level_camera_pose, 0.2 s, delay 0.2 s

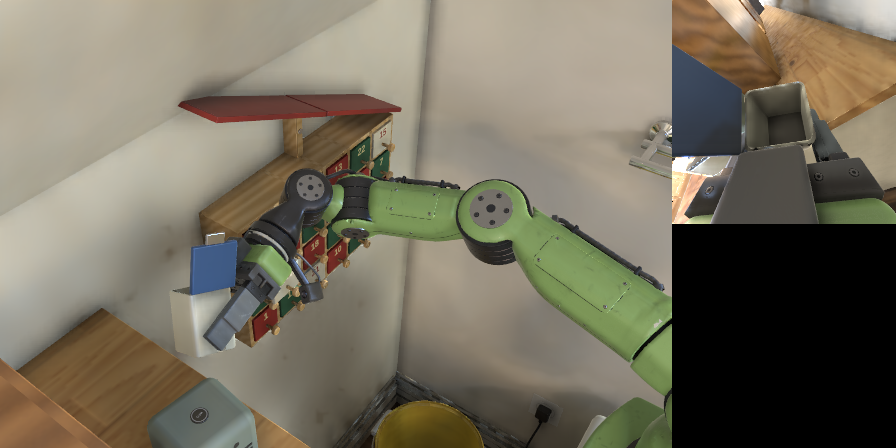R -159 639 558, -53 30 -79, -63 48 61, 60. Camera 1846, 0 64 77, 100 0 0
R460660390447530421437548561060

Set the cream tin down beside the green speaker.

R459659384456545422423526559050
